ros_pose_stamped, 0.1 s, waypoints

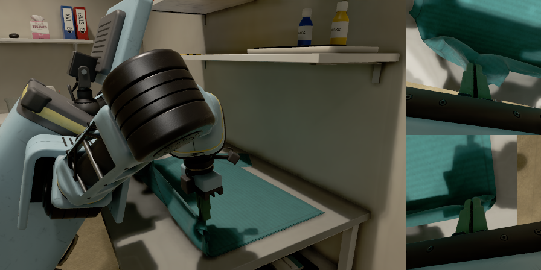R 362 -277 867, 11 1 -99, 0 -100 -1, 2. L 369 178 936, 3 0 -100, 0 -100 0, 2. Base. Camera 55 -799 1236, 48 83 -27, 86 -50 0
right_pose: {position: {x: 0.3620, y: -0.2774, z: 0.8673}, orientation: {x: -0.998, y: -0.002, z: -0.055, w: 0.006}}
right_gripper: {position: 0.0025}
left_pose: {position: {x: 0.3692, y: 0.1776, z: 0.9363}, orientation: {x: 1.000, y: 0.000, z: 0.014, w: 0.000}}
left_gripper: {position: 0.0024}
base: {forward: 0.0000, left: 0.0000, turn_left: 0.000}

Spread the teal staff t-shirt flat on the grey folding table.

right_pose: {position: {x: 0.3661, y: -0.2774, z: 0.8663}, orientation: {x: -0.998, y: -0.002, z: -0.055, w: 0.006}}
right_gripper: {position: 0.0000}
left_pose: {position: {x: 0.3743, y: 0.1776, z: 0.9343}, orientation: {x: 1.000, y: -0.005, z: 0.013, w: -0.001}}
left_gripper: {position: 0.0000}
base: {forward: -0.0008, left: -0.0003, turn_left: 0.000}
